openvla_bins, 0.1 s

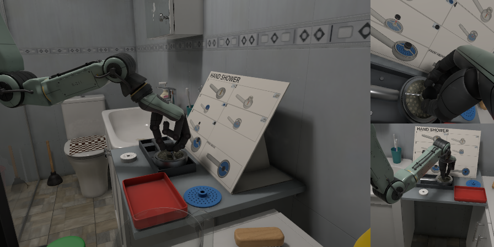R -45 64 743, 2 96 27, 100 -3 2, 21, tips 19 35 149, 31 76 150, 8 75 150, -13 51 68. Base. Camera 342, -2 -96 -28

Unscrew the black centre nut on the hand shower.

128 128 128 128 104 121 15 128 128 128 128 128 128 128 128 128 128 128 128 128 128 128
